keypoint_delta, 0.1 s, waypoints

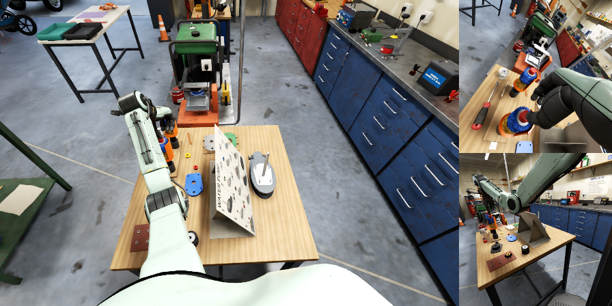R -300 604 663, -1 100 0, 21 0 98, 29, tips 19 32 148, 27 80 150, 5 80 150, -16 80 146. Base. Head -42 49. Camera 1665, 0 75 66, 100 0 0

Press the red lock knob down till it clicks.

R500525501503499504501499495t500500500i500500500m500500500r500499500 B500500500 E501500
